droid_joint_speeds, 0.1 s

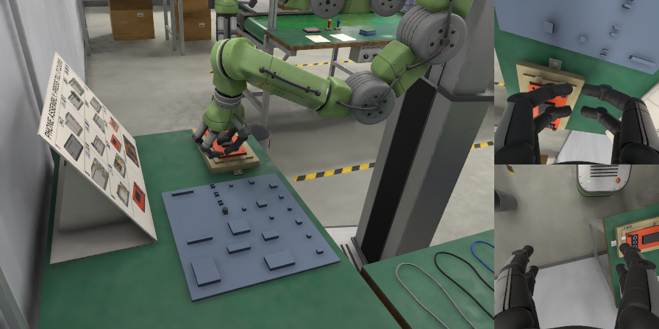R joints 6 -23 95 45 107 162 11, 472 -241 213, 0 0 -100, 0 100 0, 126, tips 18 -74 147, 18 74 147, -18 74 147, -18 -74 147. L joints 0 2 23 88 144 133 -17, 515 146 60, 11 -21 -97, 88 47 0, 11, tips 18 14 131, 18 -13 131, -18 -14 131, -18 14 130. Torso joints 747. Camera 558 938 537, -12 -83 -54, -99 12 5

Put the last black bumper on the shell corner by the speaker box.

[0.00, 0.00, 0.00, 0.00, 0.00, 0.00, 0.00, 0.00, 0.000, 0.000, 0.000, 0.000, 0.000, 0.000, 0.000, 0.000, 0.000, 0.000, 0.000, 0.000, 0.28, 0.05, 0.12, -0.28, -0.16, 0.15, -1.07, 0.91, 0.000, 0.000, 0.000, 0.000, 0.000, 0.000, 0.000, 0.000, 0.000, 0.000, 0.000, 0.000, 0.000]
